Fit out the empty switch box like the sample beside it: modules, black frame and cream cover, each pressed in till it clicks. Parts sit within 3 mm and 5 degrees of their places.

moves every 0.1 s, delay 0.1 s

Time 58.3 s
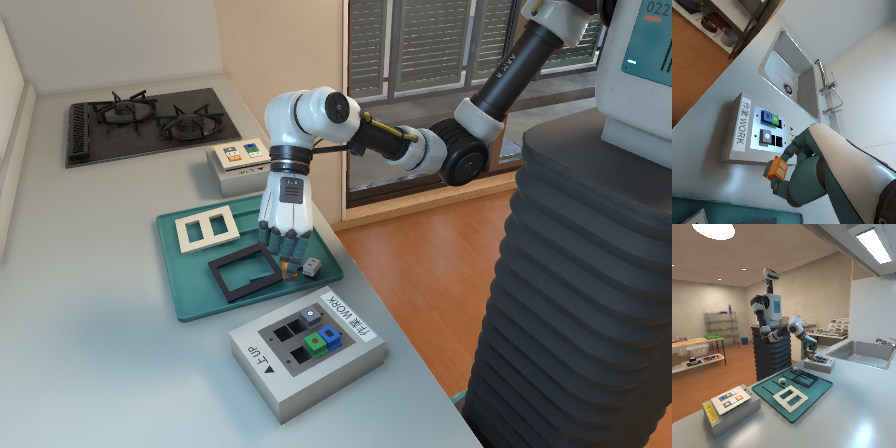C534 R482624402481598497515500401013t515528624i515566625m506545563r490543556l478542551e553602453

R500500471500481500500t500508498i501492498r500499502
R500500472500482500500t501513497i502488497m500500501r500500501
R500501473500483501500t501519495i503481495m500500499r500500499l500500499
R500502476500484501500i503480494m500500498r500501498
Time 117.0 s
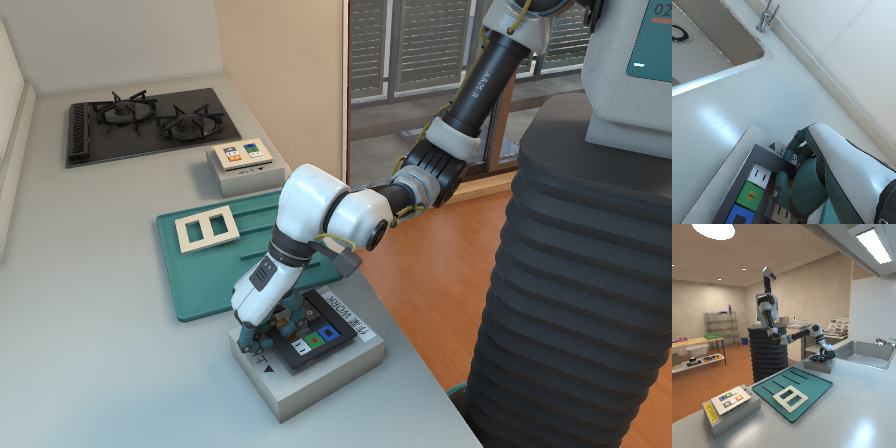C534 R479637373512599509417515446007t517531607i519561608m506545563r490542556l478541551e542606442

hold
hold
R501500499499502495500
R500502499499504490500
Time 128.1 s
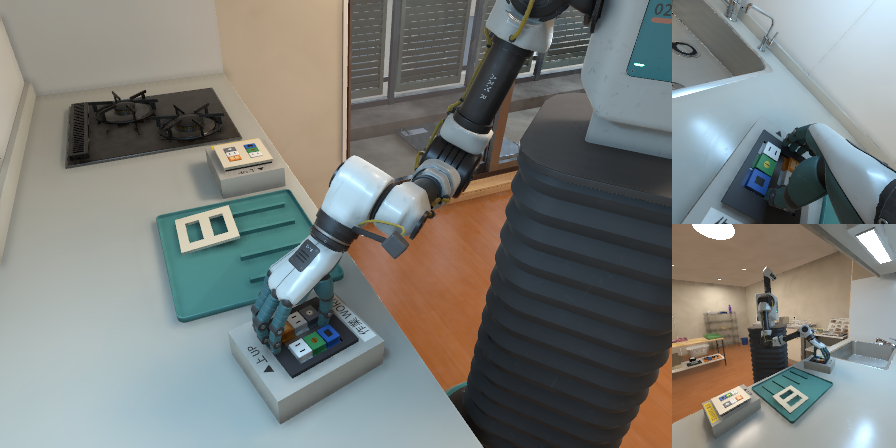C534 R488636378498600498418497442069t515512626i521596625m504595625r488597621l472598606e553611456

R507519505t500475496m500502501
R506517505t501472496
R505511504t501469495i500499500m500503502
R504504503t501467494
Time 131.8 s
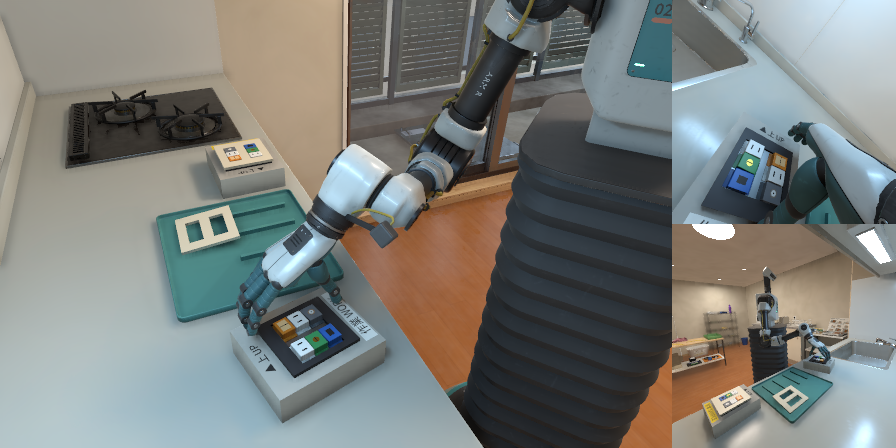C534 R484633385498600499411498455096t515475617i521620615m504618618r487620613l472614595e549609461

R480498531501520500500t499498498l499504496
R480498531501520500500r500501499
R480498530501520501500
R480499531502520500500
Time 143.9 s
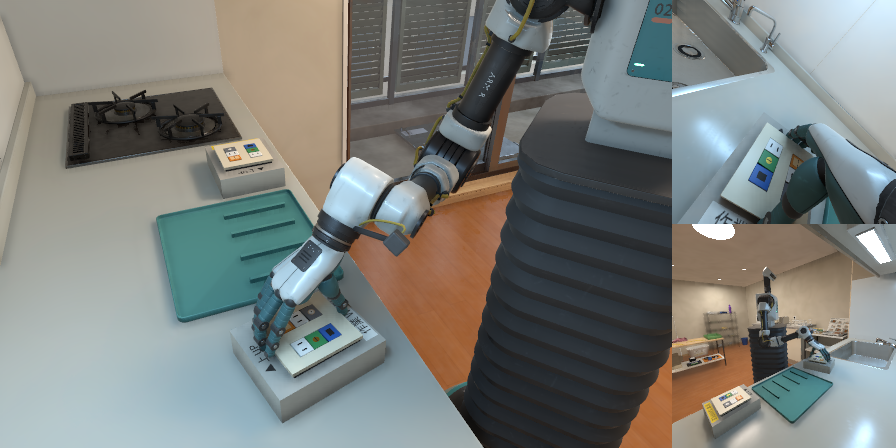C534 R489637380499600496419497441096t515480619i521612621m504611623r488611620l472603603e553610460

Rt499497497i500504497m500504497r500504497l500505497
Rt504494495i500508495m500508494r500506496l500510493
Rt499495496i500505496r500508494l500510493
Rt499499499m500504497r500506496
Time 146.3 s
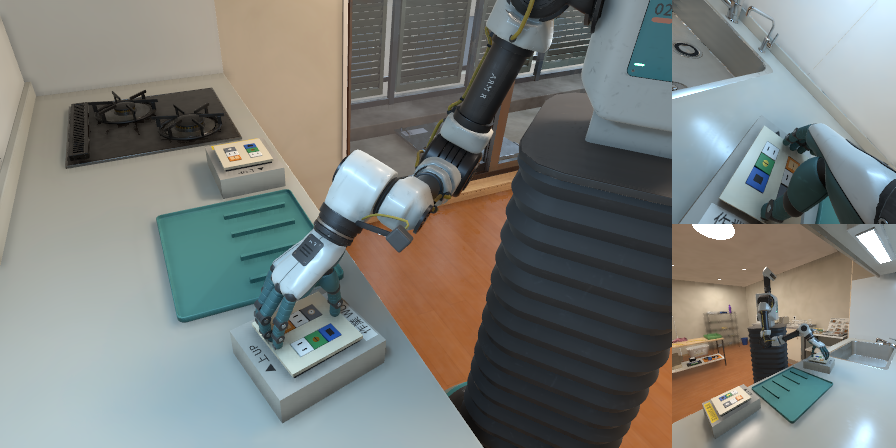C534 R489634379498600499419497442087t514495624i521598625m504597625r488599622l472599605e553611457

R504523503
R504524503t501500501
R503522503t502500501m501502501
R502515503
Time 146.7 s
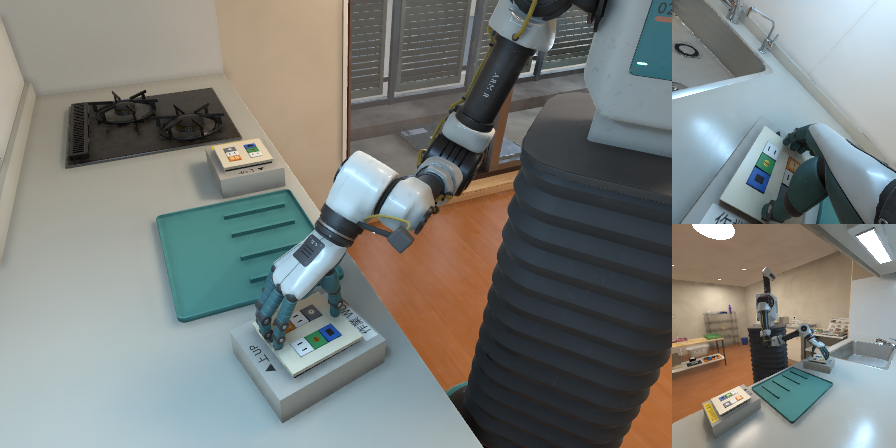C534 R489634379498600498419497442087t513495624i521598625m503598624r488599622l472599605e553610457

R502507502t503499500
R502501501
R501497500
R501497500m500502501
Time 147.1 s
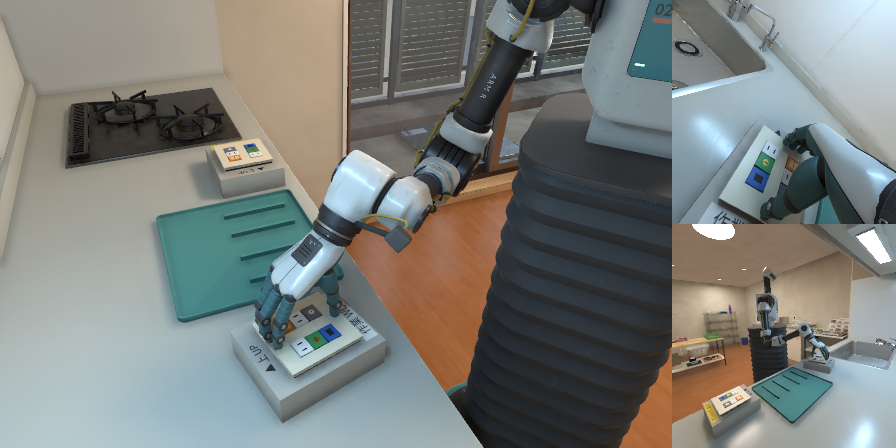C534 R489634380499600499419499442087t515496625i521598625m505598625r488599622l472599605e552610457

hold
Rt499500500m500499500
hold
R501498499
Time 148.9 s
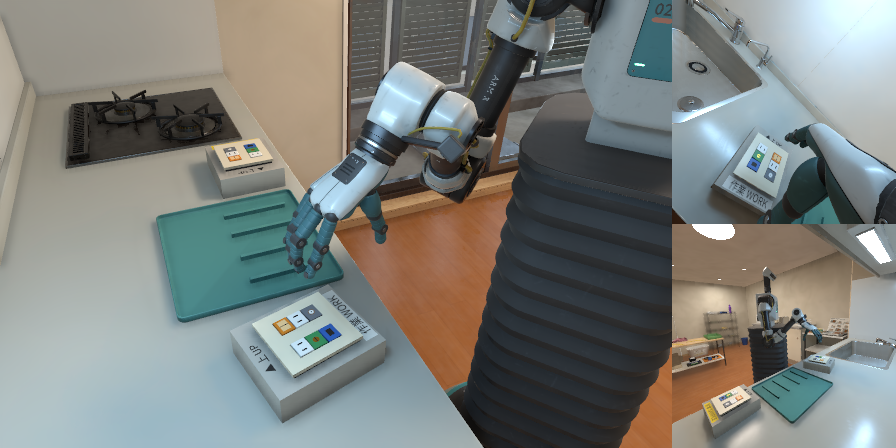C534 R504606386498600499419498442096t515483621i521607624m504612623r488612619l472609599e555611452

R503499500
hold
hold
hold
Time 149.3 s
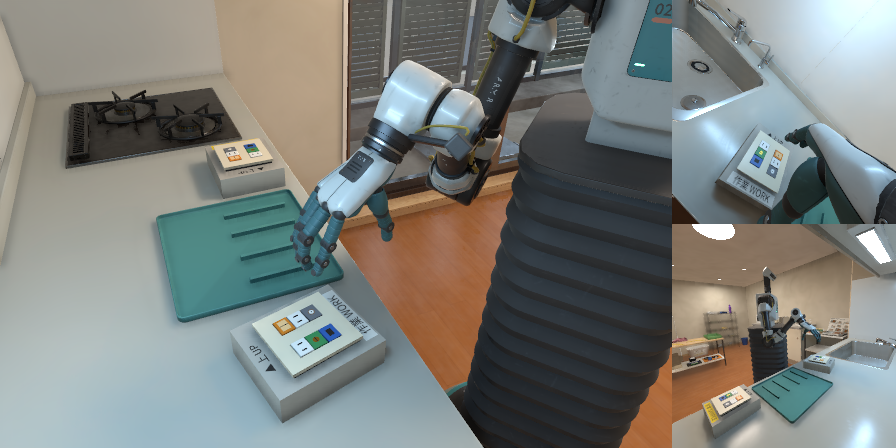C534 R505606387498600499419498442096t515483621i521607624m504612623r488612619l472609599e556612452

hold
hold
hold
hold
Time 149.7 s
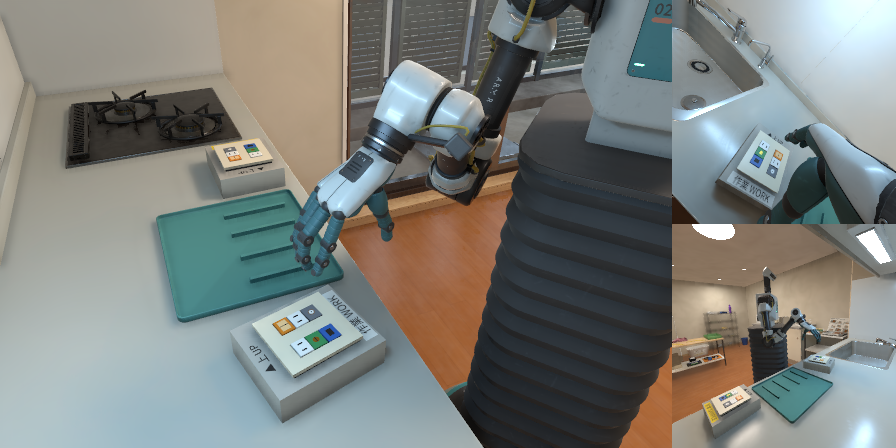C534 R505606387498600499419498442096t515483620i521607624m504612623r488612619l472609599e556612451

hold
hold
hold
hold
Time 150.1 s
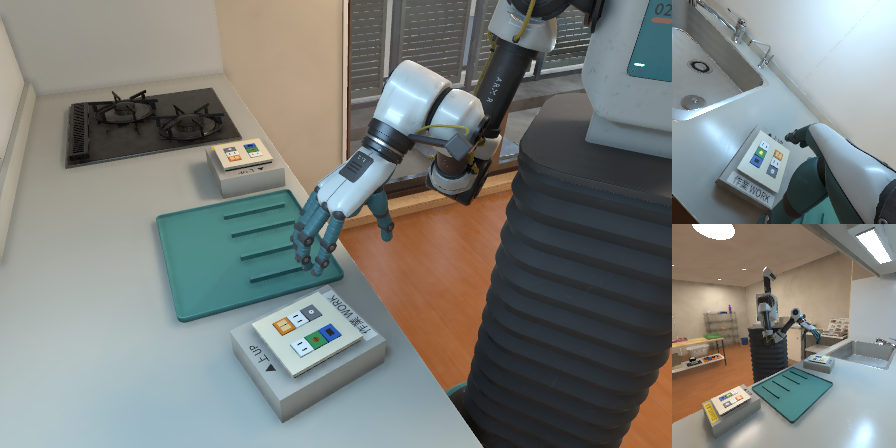C534 R505606387498600499419498442096t515483620i521607624m504612623r488612619l472609599e556612451

done
